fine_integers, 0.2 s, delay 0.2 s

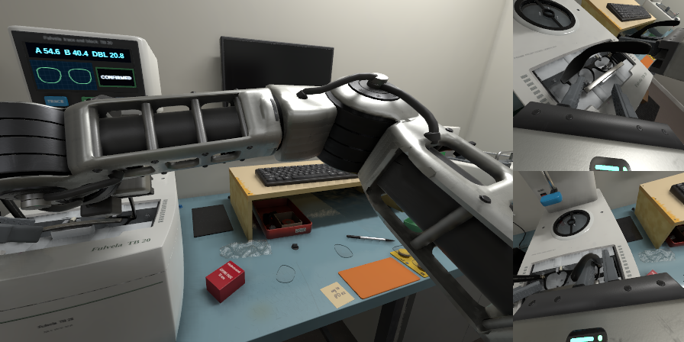R 513 62 246, 86 -6 -50, -6 -100 2, 15. L 479 188 219, 43 -75 -50, -81 -57 15, 51. Base. Head -20 17. Camera 128 -32 383, 90 -33 -29, -34 -94 0
51329,6239,24620,26800,-690,15475,1500,47861,18770,21876,20976,-9733,10933,5100,0,0,0,-3477,2982

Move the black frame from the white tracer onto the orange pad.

51319,6246,24607,26804,-696,15475,0,47633,18758,21885,20988,-9751,10946,5100,-8,-2,4,-3473,2982
